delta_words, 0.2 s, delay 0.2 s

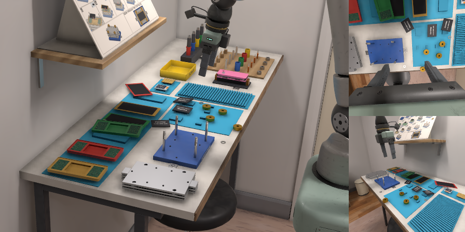R 129 613 1632, -14 99 4, 31 0 95, 84. Camera 839, 2 43 90, 100 -5 0

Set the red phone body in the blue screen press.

R left 74 down 45 near 43 tipaway 2 ccw 1 tipleft 4
